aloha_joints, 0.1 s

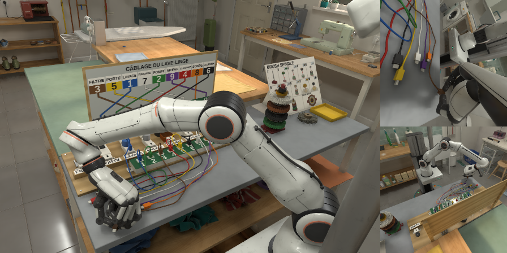R joints -43 43 72 -29 126 116, 401 419 25, -28 32 -90, -62 -78 -9, 2, tips 25 50 154, 26 82 156, 9 64 89, -15 61 80, -31 59 72. Torso joints 401. Base. Camera -167 578 727, 70 -50 -51, -55 -83 6
[-0.754, 0.749, 1.263, -0.513, 2.201, 2.017, 0.01, 0.025, 0.050, 0.154, 0.026, 0.082, 0.156, 0.009, 0.064, 0.089, -0.015, 0.061, 0.080, -0.031, 0.059, 0.072, 0.401, 0.000, 0.000, 0.000]

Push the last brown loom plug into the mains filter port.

[-0.818, 0.779, 1.216, -0.736, 2.326, 1.762, 0.00, 0.025, 0.056, 0.152, 0.027, 0.076, 0.153, 0.009, 0.064, 0.089, -0.015, 0.061, 0.079, -0.030, 0.059, 0.073, 0.401, 0.000, 0.000, 0.000]
